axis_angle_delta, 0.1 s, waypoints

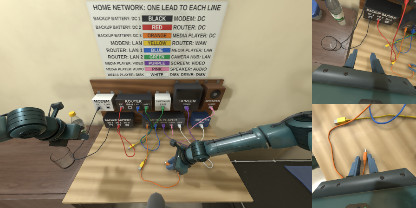R 406 -71 17, 18 49 -85, 94 -34 0, 22. L 416 318 218, 49 0 -87, 2 -100 0, 39. Base. Head 0 34. Camera 118 0 590, 83 0 -56, 0 -100 0

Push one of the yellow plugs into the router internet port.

right position: 0.1 -1.6 4.3
left position: 0.3 -3.2 -0.2; rotation: 0.04 0.00 1.00 10.8
base: 0.0 0.0 0.0
head: 0.0 -0.4
